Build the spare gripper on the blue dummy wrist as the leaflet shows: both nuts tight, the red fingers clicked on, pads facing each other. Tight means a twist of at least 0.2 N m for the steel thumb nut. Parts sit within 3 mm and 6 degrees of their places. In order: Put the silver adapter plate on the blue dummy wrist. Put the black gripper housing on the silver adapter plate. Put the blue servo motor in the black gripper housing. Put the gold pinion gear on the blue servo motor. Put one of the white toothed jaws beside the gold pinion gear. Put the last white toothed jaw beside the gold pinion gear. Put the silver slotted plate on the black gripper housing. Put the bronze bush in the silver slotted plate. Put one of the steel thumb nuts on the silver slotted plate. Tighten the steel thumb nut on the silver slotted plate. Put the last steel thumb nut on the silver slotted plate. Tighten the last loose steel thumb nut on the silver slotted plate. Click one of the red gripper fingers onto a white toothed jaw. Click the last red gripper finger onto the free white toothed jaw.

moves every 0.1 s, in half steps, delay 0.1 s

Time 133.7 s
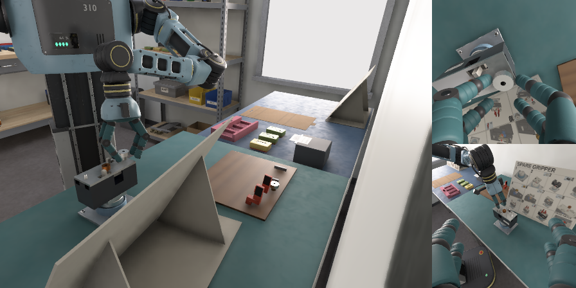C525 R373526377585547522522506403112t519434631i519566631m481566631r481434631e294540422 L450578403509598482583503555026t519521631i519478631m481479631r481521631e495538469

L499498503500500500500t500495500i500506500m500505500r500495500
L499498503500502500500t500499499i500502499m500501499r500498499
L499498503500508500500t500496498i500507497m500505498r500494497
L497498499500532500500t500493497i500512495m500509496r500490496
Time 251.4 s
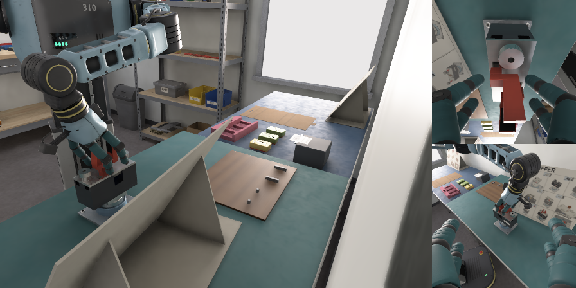C525 R373526377585547522522506403112t519434631i519566631m481566631r481434631e294539422 L441577393519592534414499550053t519535631i519466631m481457631r481542631e468512440

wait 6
L502498504
hold
hold
L500482504
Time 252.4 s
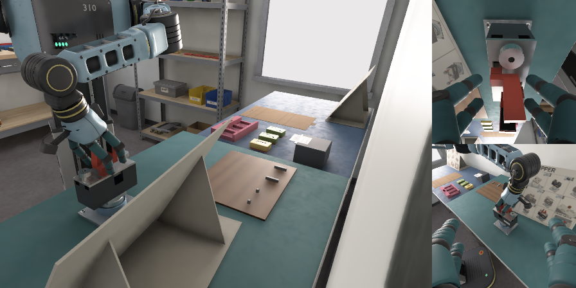C525 R373526377585547522522506403112t519434631i519566631m481566631r481434631e294539422 L441577393519592534414499550055t519536631i519464631m481463631r481537631e468512440

L500462504
L500436504
Re501500497 L505420506496500500500e517452503
L522418518476502505500e572432529
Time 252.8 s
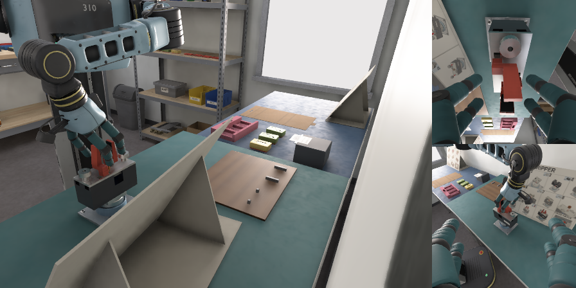C525 R373526377585547522522506403112t519434631i519566631m481566631r481434631e294539422 L441570393519592533414500550055t519536631i519464631m481463631r481537631e469509440

L546424535452502510500
L578442562438504515500
L601460582436504516500e674476648
L606478588445504511500e649504661
